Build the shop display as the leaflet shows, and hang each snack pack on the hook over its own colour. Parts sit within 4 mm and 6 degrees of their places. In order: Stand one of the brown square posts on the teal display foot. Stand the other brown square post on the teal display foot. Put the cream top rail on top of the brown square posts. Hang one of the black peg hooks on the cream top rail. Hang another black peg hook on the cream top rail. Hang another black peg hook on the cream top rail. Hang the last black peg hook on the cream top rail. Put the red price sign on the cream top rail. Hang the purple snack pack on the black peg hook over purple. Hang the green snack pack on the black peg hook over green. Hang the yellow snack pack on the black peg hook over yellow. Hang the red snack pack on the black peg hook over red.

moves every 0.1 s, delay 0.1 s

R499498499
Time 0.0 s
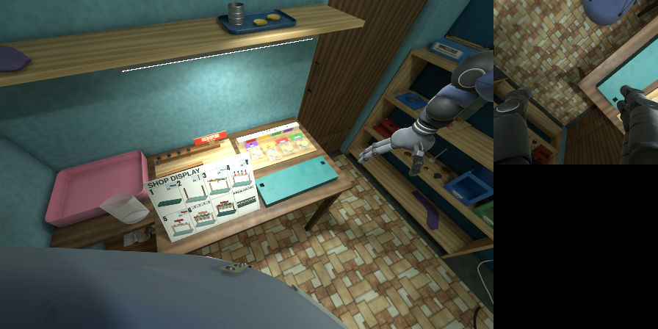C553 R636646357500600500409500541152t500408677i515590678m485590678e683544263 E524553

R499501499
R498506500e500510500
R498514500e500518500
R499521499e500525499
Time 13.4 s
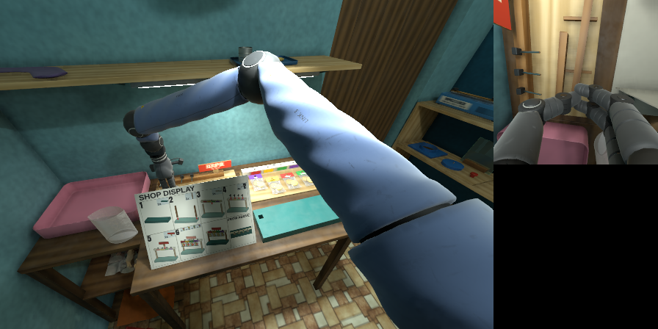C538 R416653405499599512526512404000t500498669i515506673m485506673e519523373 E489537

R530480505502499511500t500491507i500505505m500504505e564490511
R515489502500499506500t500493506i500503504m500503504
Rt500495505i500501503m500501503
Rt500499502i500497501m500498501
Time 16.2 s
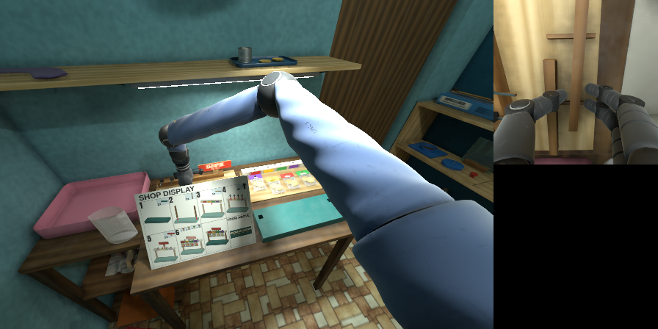C538 R428679410500600499518499402030t500473676i515526678m485526678e520543377 E489537

R500508499
R500502499
hold
hold
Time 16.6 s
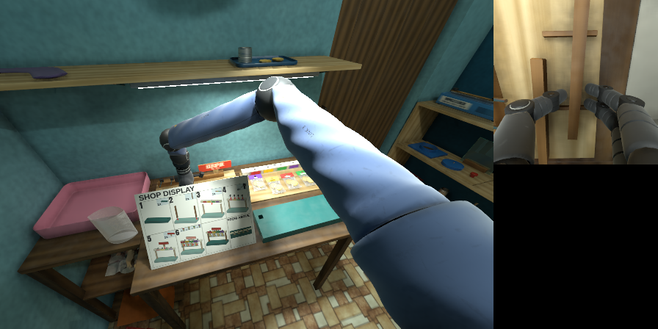C538 R428681409500600499518499402030t500473676i515526678m485526678e520544377 E489537

Rt500501500m500498500
R500499500t500504500i500496500m500495500
hold
Rt500504500m500495500
Rt500504500i500496500m500495500
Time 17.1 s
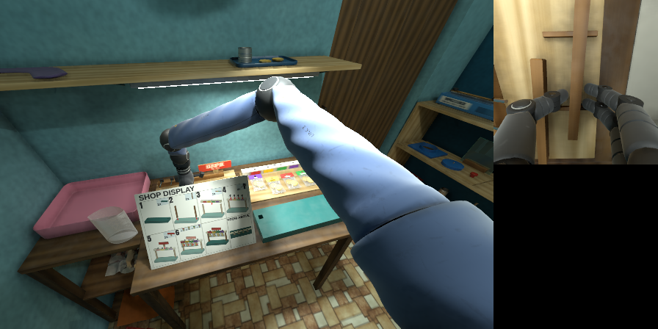C538 R428681410500600499518499402023t500477676i515523678m485522678e520545377 E489537

Rt500504500m500495500
Rt500504500i500496500m500495500
Rt500499500i500496500m500500499
Rt500501500i500501500m500498499
Rt500510496i500495498m500492497
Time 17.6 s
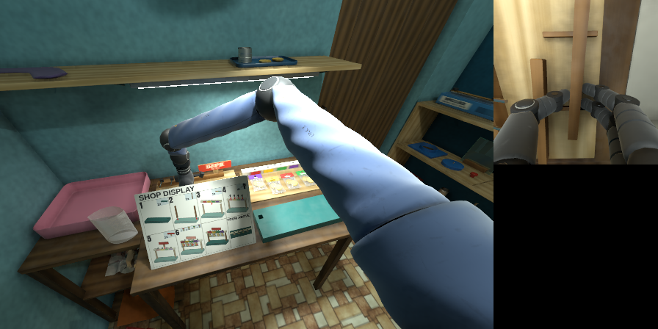C538 R428681410500600499518499402018t500478677i515519678m485519678e520544377 E489537

Rt500521491i500487495m500484494
Rt500530485i500478491m500476490
Rt500528486
R499498499t500527487
